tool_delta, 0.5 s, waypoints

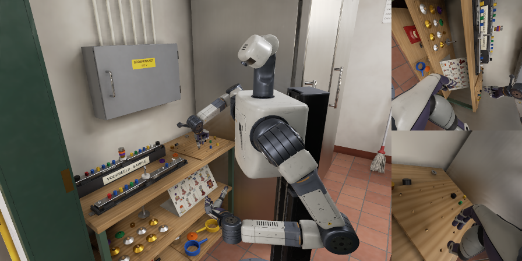R 2 583 1352, 4 99 11, 30 -12 95, 32, tips 15 23 124, 23 71 126, 6 71 125, -10 40 66, -21 39 60. L 62 609 859, 23 -26 94, 66 -66 -34, 96, tips 15 12 123, 21 -106 124, 4 -106 125, -13 -107 122, -28 -104 102. Base. Camera 662, -2 34 94, 100 4 0

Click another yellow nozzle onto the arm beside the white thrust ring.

R427652540499496542501t499500500i500500500m500500500r500500499l500500500 L500500500 B500500500
